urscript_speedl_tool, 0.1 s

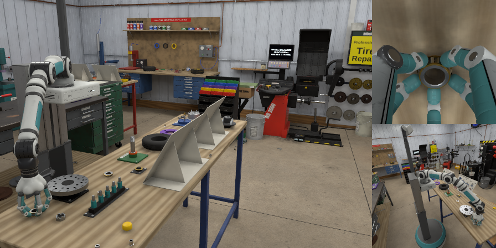R -580 653 1078, 0 100 0, 17 0 -98, 37, tips 0 -26 147, 25 -8 146, 16 22 146, -15 21 146, -24 -7 146. Base. Camera 670, 0 27 96, 100 -1 0

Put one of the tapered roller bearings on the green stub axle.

speedl(in_tool([0.017, -0.018, -0.109, -0.14, 0.04, 0.00]), a=5)
rq_move(220)
set_thumb([0.000, 0.000, 0.000])
set_index([0.000, 0.000, 0.000])
set_middle([0.000, 0.000, 0.000])
set_ring([0.000, 0.000, 0.000])
set_little([0.000, 0.000, 0.000])
set_base([0.000, 0.000, 0.00])
